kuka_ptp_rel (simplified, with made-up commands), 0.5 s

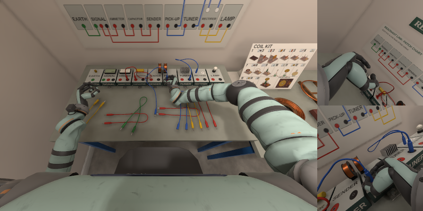R joints 71 27 -105 72 -2 -69 -131, 630 -49 50, 67 69 -28, 71 -70 0, 1, tips 18 29 89, 15 47 91, 5 38 52. L joints -15 24 4 130 15 -23 112, 434 291 199, 76 -65 0, -65 -76 0, 11, tips 15 -23 90, 14 -57 91, 5 -37 62. Torso joints 285. Base. Head 0 55. Camera 105 1 577, 50 0 -86, 0 -100 0

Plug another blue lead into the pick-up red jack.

R: PTP_REL {A1 0.07, A2 0.15, A3 -0.02, A4 0.30, A5 0.19, A6 -0.17, A7 -0.24}
R: GRIP(13.8)
R: SET_thumb({thumb_x -1.7, thumb_y -9.7, thumb_z 2.3})
R: SET_index({index_x -1.3, index_y 10.6, index_z 1.5})
R: SET_middle({middle_x 0.0, middle_y 0.0, middle_z 2.1})
L: PTP_REL {A1 -0.14, A2 -0.04, A3 0.00, A4 0.11, A5 -0.05, A6 0.08, A7 -0.03}
L: GRIP(11.5)
